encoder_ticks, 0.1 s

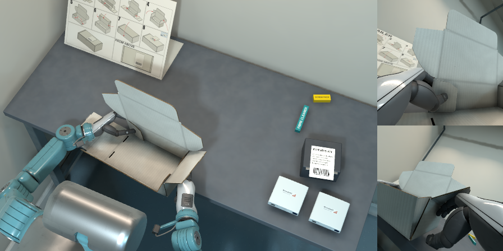R joints 17 16 -40 129 -10 -45 38, 479 8 893, 53 46 -71, 72 20 66, 52, tips 15 12 124, 22 74 125, 4 83 125. L joints 25 38 -13 76 138 -43 -42, 583 259 853, 24 -92 -29, -89 -9 -44, 0, tips 21 -46 120, 20 -62 125, 4 -57 124. Torso joints 231. Base. Camera -143 -414 2454, 44 28 -85, 51 -86 -1
2239,2225,1589,3511,1929,1531,2481,52,15,12,124,22,74,125,4,83,125,2330,2481,1901,2909,3624,1564,1568,0,21,-46,120,20,-62,125,4,-57,124,231,0,0,2048

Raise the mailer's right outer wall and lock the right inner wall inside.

2262,2220,1571,3494,1951,1517,2470,59,15,11,125,25,89,125,4,83,126,2322,2466,1891,2928,3611,1580,1557,0,19,-65,112,20,-40,117,4,-51,122,231,0,0,2048
